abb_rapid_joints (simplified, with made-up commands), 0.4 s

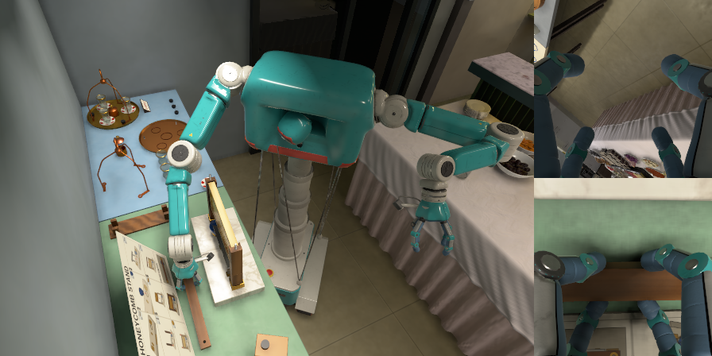R joints 56 26 -74 39 76 -62 33, 543 -271 22, 0 -1 -100, 99 -14 1, 42, tips 0 -28 122, 28 0 122, 0 28 122, -28 0 122. L joints 25 89 -17 133 -119 84 -91, 418 431 382, 53 22 -82, -64 -54 -55, 82, tips 0 48 123, 48 0 123, 0 -47 123, -48 0 123. Torso joints 497. Base. Camera 1057 110 1160, -68 -16 -71, -27 96 4
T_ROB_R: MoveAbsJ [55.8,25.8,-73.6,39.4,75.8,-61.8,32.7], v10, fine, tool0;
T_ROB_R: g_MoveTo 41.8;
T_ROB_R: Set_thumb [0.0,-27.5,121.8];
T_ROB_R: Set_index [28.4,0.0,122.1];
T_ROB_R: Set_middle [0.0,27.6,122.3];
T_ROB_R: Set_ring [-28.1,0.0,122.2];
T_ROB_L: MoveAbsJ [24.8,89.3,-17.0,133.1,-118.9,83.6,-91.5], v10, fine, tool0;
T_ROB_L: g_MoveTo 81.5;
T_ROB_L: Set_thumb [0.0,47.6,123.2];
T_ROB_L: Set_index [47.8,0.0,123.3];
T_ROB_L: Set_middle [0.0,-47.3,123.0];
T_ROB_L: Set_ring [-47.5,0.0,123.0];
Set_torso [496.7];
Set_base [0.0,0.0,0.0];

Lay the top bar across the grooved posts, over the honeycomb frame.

T_ROB_R: MoveAbsJ [56.9,31.2,-73.1,49.5,74.9,-65.3,37.6], v150, fine, tool0;
T_ROB_R: g_MoveTo 27.3;
T_ROB_R: Set_thumb [0.0,-3.7,109.0];
T_ROB_R: Set_index [-7.9,0.0,101.4];
T_ROB_R: Set_middle [0.0,-8.8,100.7];
T_ROB_R: Set_ring [8.2,0.0,100.8];
T_ROB_L: g_MoveTo 81.7;
T_ROB_L: Set_thumb [0.0,47.8,123.2];
T_ROB_L: Set_index [48.5,0.0,123.2];
T_ROB_L: Set_middle [0.0,-48.0,123.0];
T_ROB_L: Set_ring [-47.8,0.0,123.0];
